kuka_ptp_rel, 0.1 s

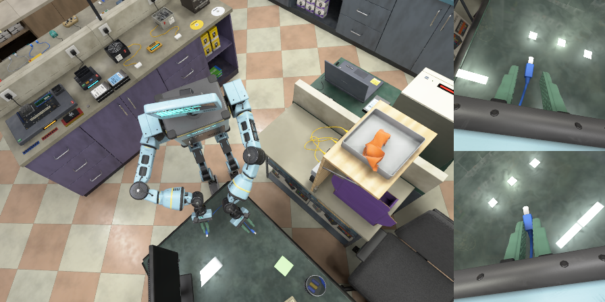R joints 99 35 -102 103 29 -71 95, 591 -177 83, 66 -11 -75, -17 -99 -1, 12. L joints 104 -2 -121 60 52 -68 112, 655 62 39, 59 32 -74, 48 -88 0, 34. Torso joints 437. Base. Camera 1005 53 1677, -47 2 -88, 32 94 -14

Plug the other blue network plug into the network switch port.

R: GRIP(0.0)
L: PTP_REL {A1 -0.88, A2 -0.43, A3 -0.01, A4 -1.44, A5 -0.30, A6 0.42, A7 -0.01}
